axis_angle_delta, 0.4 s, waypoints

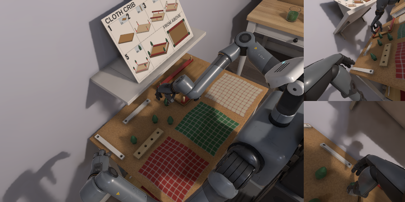R 577 27 96, 7 1 -100, 100 4 7, 40, tips 16 18 124, 26 75 125, 6 76 125, -13 40 67. L 482 487 148, 21 -16 -97, -77 58 -26, 96, tips 17 13 122, 29 -106 123, 6 -107 125, -18 -107 121. Base. Camera 15 584 1058, 49 -41 -77, -72 -69 -9

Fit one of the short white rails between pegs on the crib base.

right position: 10.1 10.4 -3.7; rotation: 0.11 0.90 -0.43 1.4; gripper: 4.1; thumb: 0.0 0.0 0.0; index: 0.0 0.0 0.0; middle: 0.0 0.0 0.0; ring: 0.0 0.0 0.0
left position: 0.1 0.0 -0.1; rotation: 0.05 1.00 0.04 0.1
base: 0.0 0.0 0.0
